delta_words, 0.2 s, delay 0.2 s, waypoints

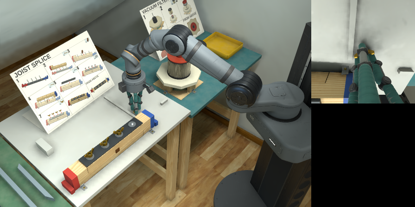R -99 1085 1112, 0 100 0, -14 0 99, 20. Base. Camera 1107, -1 69 73, 100 1 0

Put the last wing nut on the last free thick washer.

R left 2 up 40 near 27 tipaway 0 close 11 B500500500
